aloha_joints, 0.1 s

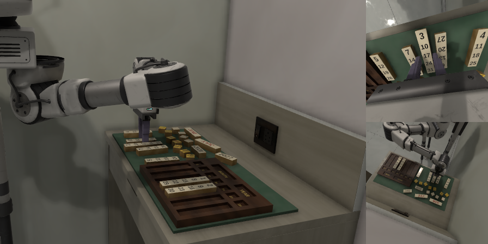R joints 47 102 -83 135 103 -86 -93, 552 123 53, 0 0 -100, -1 100 0, 30. Torso joints 520. Camera 240 -971 437, 36 89 -28, 93 -36 5
[0.828, 1.778, -1.452, 2.355, 1.800, -1.507, -1.618, 0.27, 0.520]

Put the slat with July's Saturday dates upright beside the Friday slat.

[0.827, 1.761, -1.486, 2.365, 1.764, -1.494, -1.613, 0.27, 0.520]
